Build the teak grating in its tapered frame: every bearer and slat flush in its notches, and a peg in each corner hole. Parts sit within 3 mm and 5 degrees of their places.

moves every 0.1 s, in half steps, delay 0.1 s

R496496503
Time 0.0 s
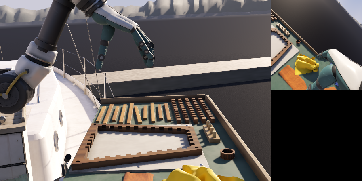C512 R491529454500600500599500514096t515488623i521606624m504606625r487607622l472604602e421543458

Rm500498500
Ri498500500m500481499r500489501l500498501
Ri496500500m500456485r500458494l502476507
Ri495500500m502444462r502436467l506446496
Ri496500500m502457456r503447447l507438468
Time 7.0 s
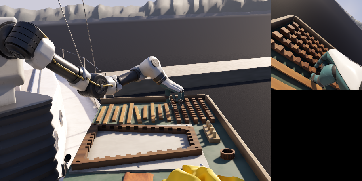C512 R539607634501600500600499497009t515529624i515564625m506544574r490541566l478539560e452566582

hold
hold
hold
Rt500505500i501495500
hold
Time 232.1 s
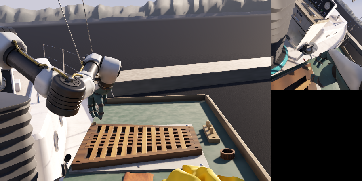C512 R461595582501600500451501587025t515527624i524568625m506567626r490540563l479539559e449550488

R617496513500566500500r500500502
R620498509500566498500r500500502
R622498500500566498500
R621498494500566498500
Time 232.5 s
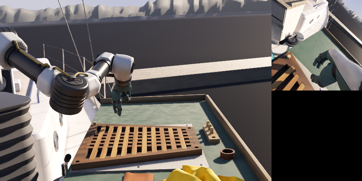C512 R484594584500600499492501600024t515527624i524566625m506567626r490540565l479539559e449555492

R622498486500566498500
R623498482500566498500
R621498474500566498500
R620498468500566498500
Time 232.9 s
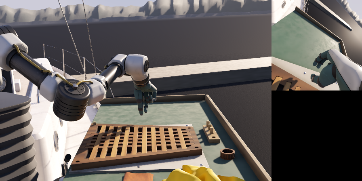C512 R507594581500600500535500594024t515527624i524566625m506567626r490540566l479539559e449561499

R618498460500568498500
R615498455500568498500
R610498447500566498500
R605498444498566498500
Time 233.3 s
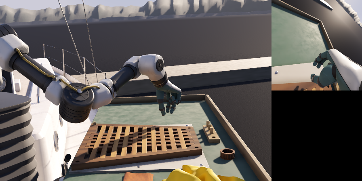C512 R530594572500600500572500570024t515527624i524566625m506567626r490540566l479539559e452564510

R600498439498566498500
R595498436498566498500
R592496431500566498500
R584496430500564498500
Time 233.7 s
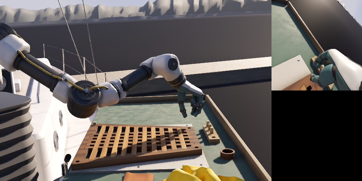C512 R550594560499600500594501533024t515527624i524566625m506567626r490540566l479539559e456563522

R566496440498556498500
R546498452498544498500
R523498473498526498500
hold
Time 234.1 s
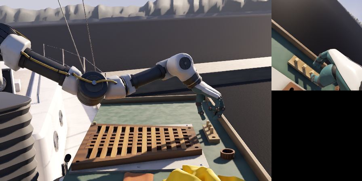C512 R563594550499600500600501499024t515527624i524566625m506567626r490540566l479539559e460557532

hold
hold
hold
hold
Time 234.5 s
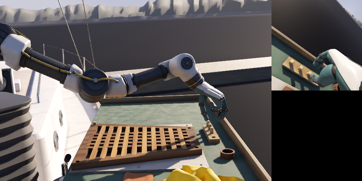C512 R563594549500600500600500497024t515527624i524566625m506567626r490540566l479539559e460557533

hold
R493494497
hold
hold
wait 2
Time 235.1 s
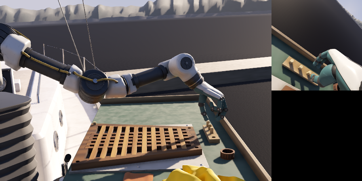C512 R563594549500600500600500497024t515527624i524566625m506567626r490540566l479539559e460557532

R494516499
R492536500
R492544500
R496530499
R496518499
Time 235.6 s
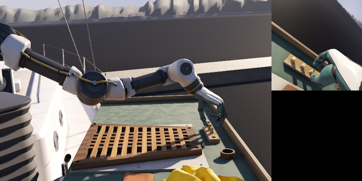C512 R563601549500600500600500497024t515527624i524566625m506567626r490540566l479539559e459559532

R496510499
hold
hold
R496496499
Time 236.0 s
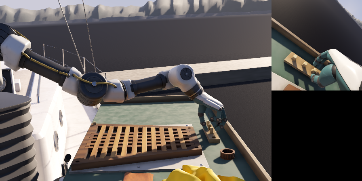C512 R563603549500600500600500497024t515527624i524566625m506567626r490540566l479539559e459559533

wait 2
Rt500504500i500496500m500494500
hold
Rt500504500i500496500
Rt500504500i500496500m500494499
Rt500504500i500496500m500494500
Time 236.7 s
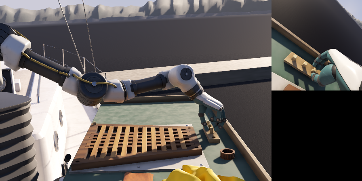C512 R563603549500600500600500497015t515531624i524562625m506561626r490540566l479539559e459559533

Rt500504500i500496500
Rt500504500i500495500m500495500
Rt500504500i500495500m500494500
Rt499500500i500495500
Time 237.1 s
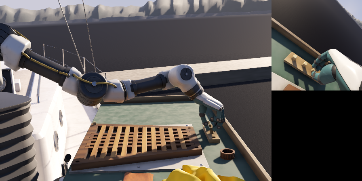C512 R563603549500600500600500497006t515535624i524557625m506555626r490540566l479539559e459559533

Rt500503499i499499499m500499499
Rt501509497i499498499m499499498r500500498l500501498
Rt501511497m499499498r500500497l501500497
Rt501510497i499496499m500496498
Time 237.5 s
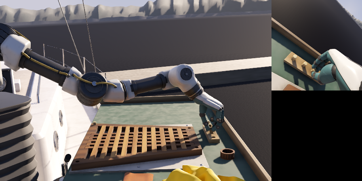C512 R563603548500600500600500497004t515536624i524557626m506553625r490540565l479539558e459559533

Ri499494498r500500497l501500497
Rt501506498i498493497m500497499r500500497
Rl500500498
Rr500500497l500500498
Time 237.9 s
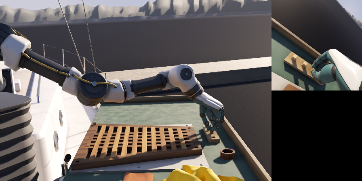C512 R563603549500600500600500497001t515538624i524557626m506551624r490540561l479539555e459559533

hold
Rt501508498m500499500r500501497l500501498
hold
hold
R496480501t501507498r500501498l500501499
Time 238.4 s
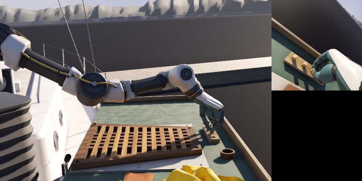C512 R563603549500600500600500497001t515538624i524557625m506551625r490541558l479540553e459559533

R493462497500502500500
R485442478498514498500
R473438454492530500500r499501499l500501499
R462454432486546503500
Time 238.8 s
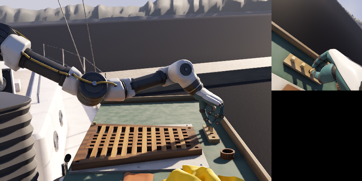C512 R561596546500600499600500492001t515538624i524557625m506551625r490542556l478541552e458560528

R455478419483556505500
R453494409481562508500
R453498405482564510500
R453498405484564511500
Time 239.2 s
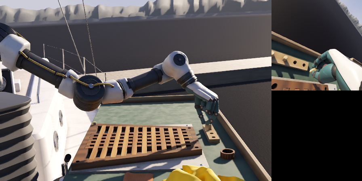C512 R553593531495599489590500457001t515538624i524557625m506551625r490542556l478542551e457561523

R453498407484562511500
R458498421486554511500
R465498438490542510500
R478498464495524507500
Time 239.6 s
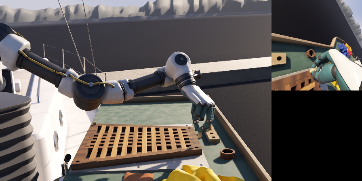C512 R545593514482597484567500426001t515538624i524557625m506551625r490542556l478542551e458559523

hold
hold
R496496501498500500500
hold
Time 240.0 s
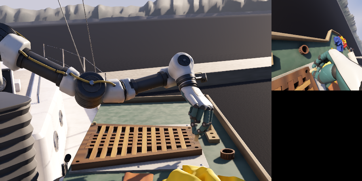C512 R544593511479596484562501421001t515538624i524557625m506551625r490542556l478542551e459558523

hold
Ri499493498m501500500r500501500
R494504499
R491520498501498496500
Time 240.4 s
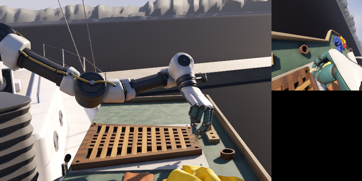C512 R544593511479596483562500421001t515538624i524557625m506551625r490543556l478542551e459558523

R491528498501498494500
R493522497
R498510502
R501504506
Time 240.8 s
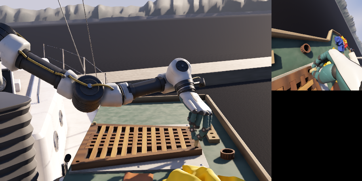C512 R543598511482597484562499422001t515538624i525557626m507552625r490543556l478542551e457561521

R501498504505500493500
R495496497513500483500
R490496490519500474500
R485498489523500471500
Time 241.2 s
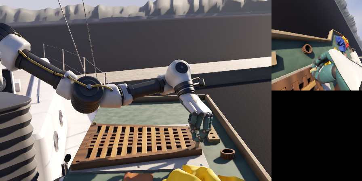C512 R544599511488599488562498422001t515538624i525557626m507552625r490543556l478542551e454561512

R484500493522500475500
R487504496515500483500
R492506500508500490500
R494510501
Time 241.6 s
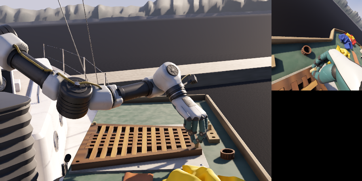C512 R542600510503600500562498422001t515538624i525557626m507552625r490543556l478542551e450556495

R496508501502500500500
R498508500
R498506500
hold
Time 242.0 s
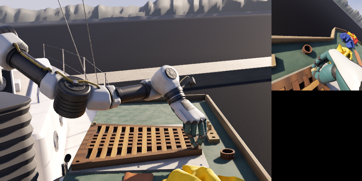C512 R542602510504600501562498422002t515538624i525557626m507552625r490543556l478542551e449557495

hold
hold
Rt501506498i498494498
Rt500502499i499498499
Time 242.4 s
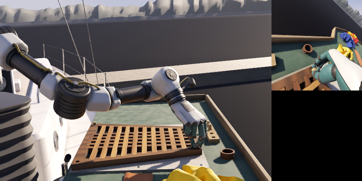C512 R542602510504600501562498422002t515538624i525557626m507552625r490543556l478542551e449557495

Rt500499500i500501500m500501500
Rt500497500i500503500m500504500
R496494501t500495500i500505500m500506500
R496492501t500488500i500510499m500516500r500498503l500498504
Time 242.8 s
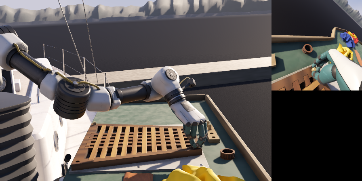C512 R542602510504600501562499422007t515535624i525560626m507555625r490543556l478542551e449557495

R496478501t500492500i499508499r500497504l500499503
R501466504500496500500i499504500m500509500r500499505l501498506
R516454529500482500500m500502500r500499503l501500503
R534456560500466502500l500500503
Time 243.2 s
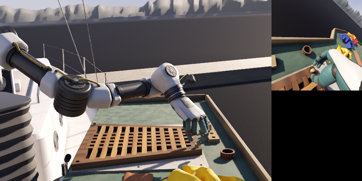C512 R543597511504600501565498424025t515527624i524567625m507567625r490541561l478540556e451555494

R549468592498452502500i500499500r500500502l500500502
R555486611498444502500r500500502
R553496620498440500500r500500502
R549496623498438500500r500500502l501500501
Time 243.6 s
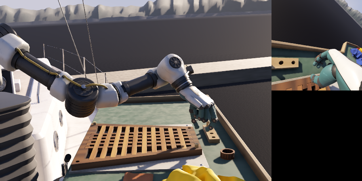C512 R553594531501600502587500451025t515527624i524566625m507567625r490540563l478540558e455562515

R543496622498438500500r500500502
R536496619498440500500r500500502
R527496603500448498500l500499501
R516496578500460498500r500500501
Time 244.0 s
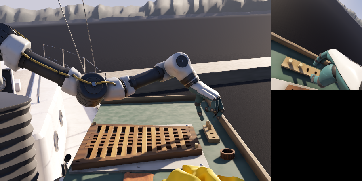C512 R561594553500600500599500487025t515527624i524566625m507567625r490540565l479540559e459558535

R507496544500478498500
hold
hold
hold
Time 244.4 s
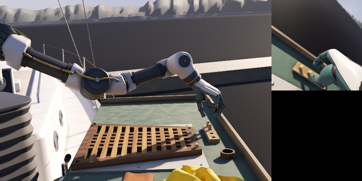C512 R563594559500600500600500497025t515527624i524566625m507567625r490540566l478539560e460557540

hold
R496518499
R498538498
R498546498
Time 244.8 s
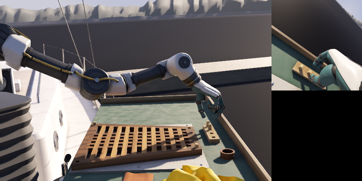C512 R563597559500600500600500497025t515527624i524566625m507567625r490540566l478539560e460557540

R498534498
R496520499500500500500
R494510499
R496502501
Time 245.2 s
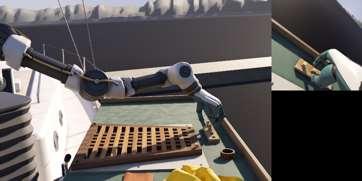C512 R563603558500600500600500497025t515527624i524566625m507567625r490540566l478539560e459558541

R496498501
hold
hold
Rt500504500i500495500m499496500
hold
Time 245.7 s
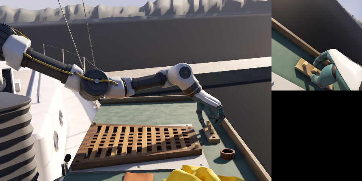C512 R563604559500600500600500497024t515527624i524566625m507566625r490540566l478539560e459558541

Rt500504500i500495500m500496500
Rt500504500i500495500m500496500
Ri500495500m500496500
Rt500503500i500494500m500496500
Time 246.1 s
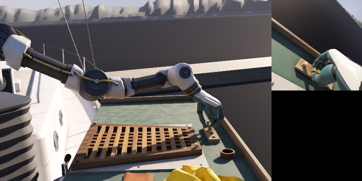C512 R563604559500600500600500497012t515532624i524559626m506561625r490540566l478539560e459558541

Rt500503500i500494499m500496500
Rt500504500i500494499m500496500
Ri500495500m500496500
Rt500499500m500496500
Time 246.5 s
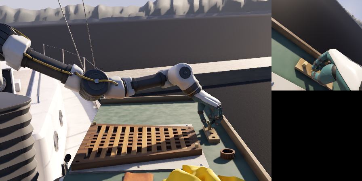C512 R563604559500600500600500497005t515535624i524553625m506557625r490540566l478539560e459558541

Rt500503499i499500499m500499499
Rt501508497i499499498m500498498r500500497l501501498
Rt501510497
Ri499497499m500497499r500500497l501501497
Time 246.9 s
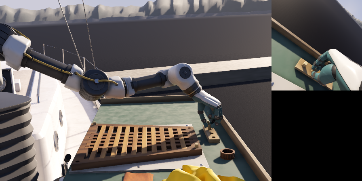C512 R563604558500600500600500497003t516536624i524553625m506557625r490540564l479540558e459558541

Rt500507498r500500497l501500497
Rm500495499
Rm499495498r500500497l500500498
Rr500500497l500500498
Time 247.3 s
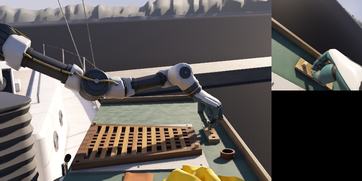C512 R563604559500600500600500497003t516537624i523553625m506557625r490540561l479540555e459558541

hold
Rm500496498r500501497l500501498
hold
hold
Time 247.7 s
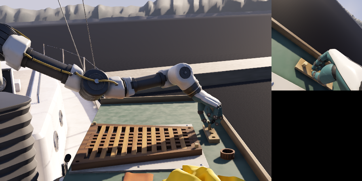C512 R563604559500600500600500497002t516537624i523552625m506556625r490541558l478541553e459558541

R496482499r500501499l500501498
R494468499
R482448500496496499500
R465440501488492500500t499506498r499501499
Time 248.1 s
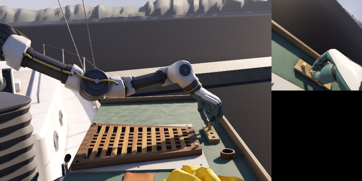C512 R562599558500600500600500498003t516537624i523552625m506557625r490542557l478542551e459558540

R438450504475484499500
R414470507465480499500
R409490506465478499500
R424496505471482498500
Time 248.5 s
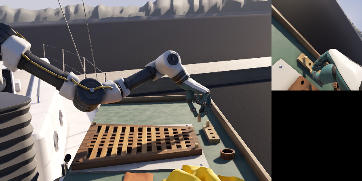C512 R549593559503598481600499509003t515537624i523552625m506557625r490542556l478542551e453567532

R454498503482488500500
R478498502
hold
hold
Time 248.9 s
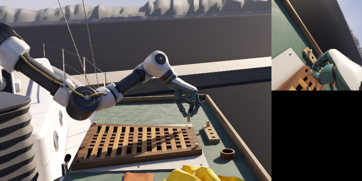C512 R543593559504596473599500515003t515537624i523552625m506557625r490542556l478542551e451571530

hold
hold
R496516501497500495500
R496534503494498491500
R495538505
